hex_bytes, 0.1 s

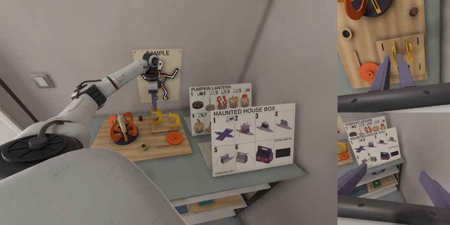R 416 24 -185, 20 57 80, 94 12 -32, 128. L -84 367 564, 0 100 -1, -13 1 99, 18. Base. Head 47 36. Camera 536, 0 58 81, 100 0 0

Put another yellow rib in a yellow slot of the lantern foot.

800800800800800800000800800800800800800DC8800800800800800
